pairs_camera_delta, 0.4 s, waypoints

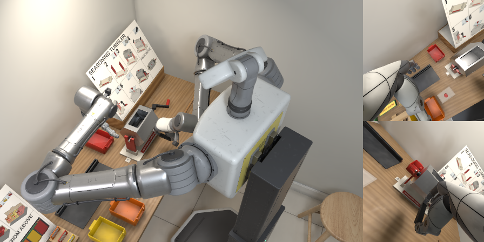R -76 70 1668, 6 45 89, -90 -37 25, 34, tips 13 15 134, 16 83 135, 7 48 68, -11 46 60. L -297 60 1414, 47 70 53, 77 -3 -64, 104, tips 6 35 118, 25 -136 118, 6 -136 118, -11 -137 114. Base. Camera 1499, 0 -60 -80

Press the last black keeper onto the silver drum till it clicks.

R: position x=-67 y=+16 z=-77 rotation rx=+7.6 ry=+0.8 rz=-1.9 grip=-16 thumb thumb_x=+1 thumb_y=+19 thumb_z=-2 index index_x=+1 index_y=-18 index_z=-3 middle middle_x=+0 middle_y=+0 middle_z=+0 ring ring_x=+0 ring_y=-1 ring_z=+1 | L: position x=+0 y=+0 z=-1 thumb thumb_x=+0 thumb_y=+0 thumb_z=+0 index index_x=+0 index_y=+0 index_z=-1 middle middle_x=+0 middle_y=+0 middle_z=+0 | base forward=+0 left=+0 turn_left=+0.0
